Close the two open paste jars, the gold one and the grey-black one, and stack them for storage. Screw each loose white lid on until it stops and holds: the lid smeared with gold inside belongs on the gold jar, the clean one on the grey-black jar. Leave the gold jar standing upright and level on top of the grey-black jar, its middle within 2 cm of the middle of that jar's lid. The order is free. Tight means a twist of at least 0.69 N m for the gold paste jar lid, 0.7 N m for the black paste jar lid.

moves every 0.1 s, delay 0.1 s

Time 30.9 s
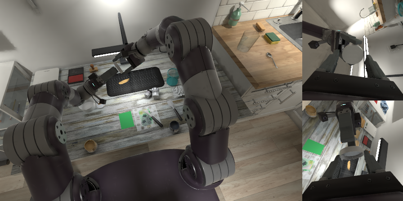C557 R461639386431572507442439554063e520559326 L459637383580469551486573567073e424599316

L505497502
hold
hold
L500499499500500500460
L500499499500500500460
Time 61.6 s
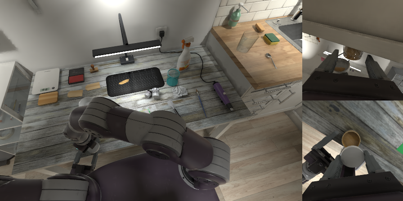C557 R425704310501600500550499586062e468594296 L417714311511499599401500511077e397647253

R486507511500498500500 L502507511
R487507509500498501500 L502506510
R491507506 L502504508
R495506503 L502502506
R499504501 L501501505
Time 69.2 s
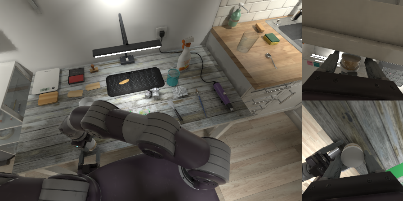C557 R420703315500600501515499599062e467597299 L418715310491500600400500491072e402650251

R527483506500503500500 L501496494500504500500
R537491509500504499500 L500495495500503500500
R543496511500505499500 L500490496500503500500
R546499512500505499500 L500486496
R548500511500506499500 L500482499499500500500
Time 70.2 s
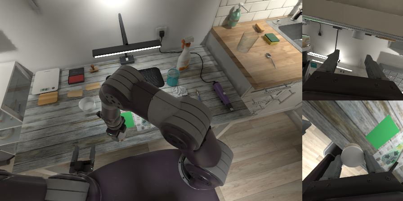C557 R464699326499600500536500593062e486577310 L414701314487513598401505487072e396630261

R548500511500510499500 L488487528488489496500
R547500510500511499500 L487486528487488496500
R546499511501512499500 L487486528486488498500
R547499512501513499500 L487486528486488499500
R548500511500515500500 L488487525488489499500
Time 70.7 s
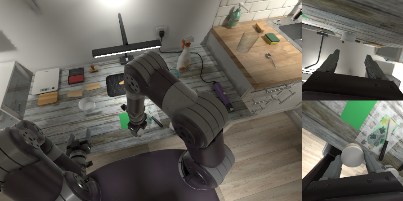C557 R488699331500600500555500583062e499573318 L406695329470538587406504466072e410608293

R549500511500516500500e533499513 L490488522489490499500
R547499511500516499500 L493491516491493499500
R547499511500516499500 L496493510494495500500
R547499512500517499500 L497496505497497500500
R547499512500518499500
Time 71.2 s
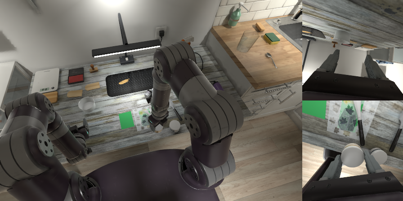C557 R513699337500600500578500563062e518572326 L402691336461550577411500455072e419594301

R544499511500517499500
R540499510500515500500
R531498508500511500500
R520498506501507500500
R510499504501504499500
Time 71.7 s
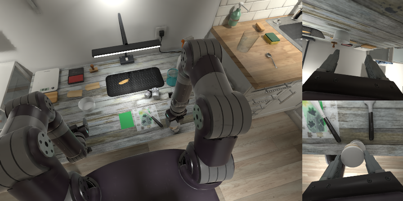C557 R531699342500600500591500542062e532572329 L402691336461550577411500455072e419594301

R504499501
hold
R500499500500500500500
hold
hold
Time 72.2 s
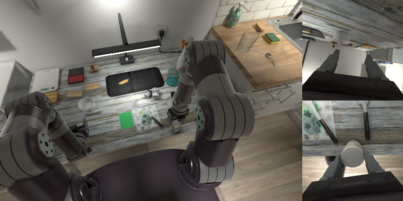C557 R532699342501600500591499541062e533573329 L402691336461550577411500455072e419594301

R501500499
R502501499
R503504498
R503505498e502506498 Le500500501
R503504498
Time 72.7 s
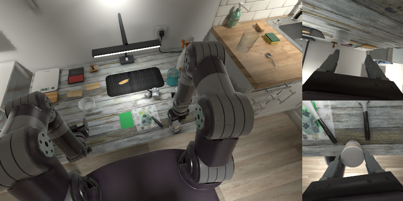C557 R533700342501600500591499541062e534574329 L402690336461550577411500455072e419593301

R502502498
hold
hold
hold
R500501499500500500518
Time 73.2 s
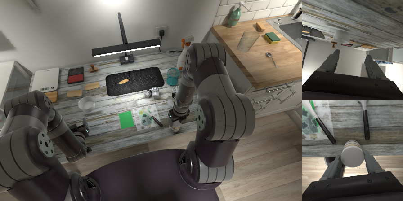C557 R534700342501600500591499541062e534574328 L402690336461550577411500455072e419593301

hold
hold
hold
R501497499
R501494499
R502488499500501500500
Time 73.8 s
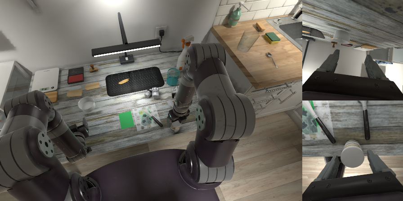C557 R534700342501600500591499541080e534574328 L402690336461550577411500455072e419593301

R506481501500503500500
R514475502500506500500
R522472504500509500500
R527472506500511500500
R530472507500511500500
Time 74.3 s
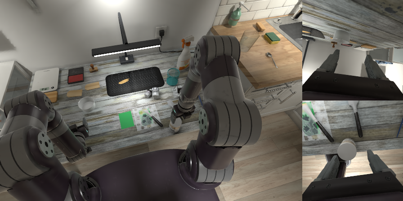C557 R541688343501600501595499531080e541563322 L402690336461550577411500455072e419593301

R526477506499510500500
R518484504499507500500
R510491502
R504496500500501499500
hold
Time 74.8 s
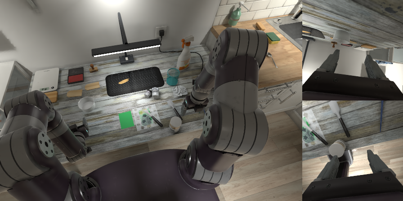C557 R551679346500600500598500519080e545558318 L402690336461550577411500455072e419593301

hold
hold
hold
hold
R500500498
hold
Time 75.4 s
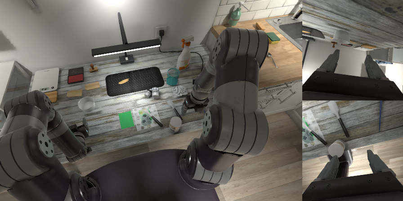C557 R551679346501600500598499519080e545558318 L402690336461550577411500455072e419593301

hold
hold
hold
hold
hold
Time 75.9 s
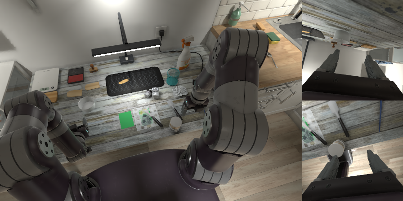C557 R551679346501600500598499519080e545558318 L402690336461550577411500455072e419593301

hold
hold
hold
hold
hold
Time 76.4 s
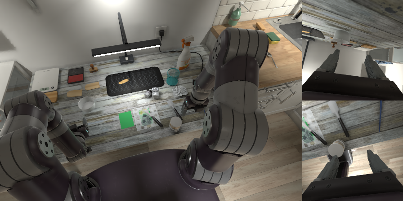C557 R551679346501600500598499519080e545558318 L402690336461550577411500455072e419593301

hold
hold
hold
hold
hold
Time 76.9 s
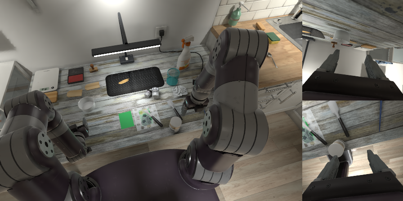C557 R551679346501600500598499519080e545558318 L402690336461550577411500455072e419593301

done
